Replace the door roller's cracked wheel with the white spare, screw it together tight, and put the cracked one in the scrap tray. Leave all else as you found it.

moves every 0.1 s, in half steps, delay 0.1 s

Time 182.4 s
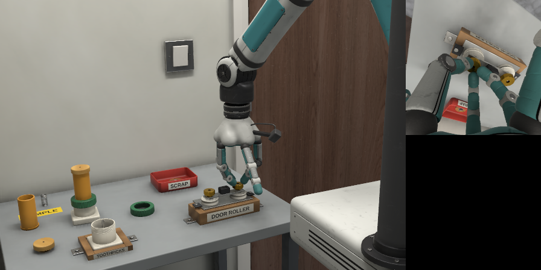C516 R514601529500600500401499511011t500487647i612463629m508511647r492512646l387463629e566472471

R504506500500606498500
R504506500500608500500
R506506499500608500500r499499501
R506506499500606500500m498503501
R506506499500606500500
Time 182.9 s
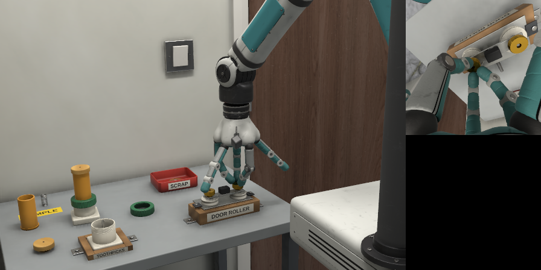C516 R514601529500600500455500590012t500486646i612463629m509511646r492511646l387463629e566472471

R504506498498606500500
R504506498498606500500
R504506498500606500500
R504506496500606500500
R504506496500606500500t500500501m501499500
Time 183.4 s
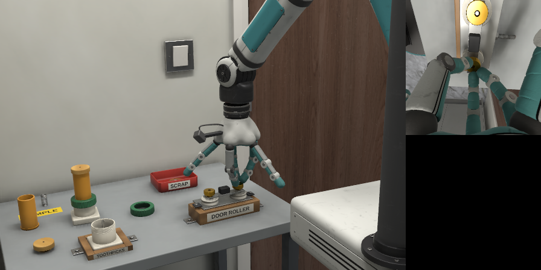C516 R515601530500600500550500586012t500486646i612463629m507513647r493511646l387463629e566472472

R504506498500606500500r497500501
R502506498500606500500
R502506498500608500500m501498499
R504506498500608502500
R504506498500606502500
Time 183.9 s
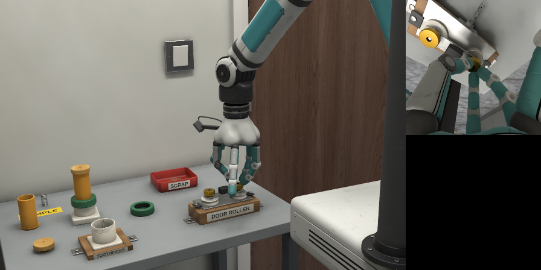C516 R515601529501600500600499505012t500487647i612463629m508512647r493512647l387463629e566473472

R502504498500598500500
R502498500500562500500t500499500r496500500
R502492500500524500500m499500500
Rr498500500
R504494498r502500500
